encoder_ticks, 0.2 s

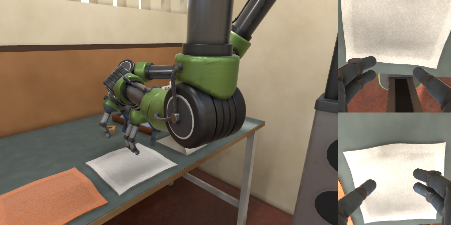R joints -22 23 64 37 -71 110, 573 51 111, 0 0 -100, -9 -100 0, 54, tips 0 -36 145, 12 35 147, -12 35 147. L joints -14 -6 102 39 -88 101, 404 66 111, 0 0 -100, -9 -100 0, 54, tips 0 36 146, 12 -35 147, -12 -35 147. Torso joints 773. Base. Camera -106 513 448, 63 -71 -31, -75 -66 0
1793,2314,2780,2472,1244,3302,54,0,-36,145,12,35,147,-12,35,147,1884,1974,3210,2497,1042,3192,54,0,36,146,12,-35,147,-12,-35,147,773,0,0,2048

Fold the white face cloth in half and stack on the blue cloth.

1793,2316,2762,2476,1257,3291,54,0,-36,145,12,35,147,-12,35,147,1883,1974,3195,2497,1055,3183,54,0,36,146,12,-36,147,-12,-35,147,773,0,0,2048
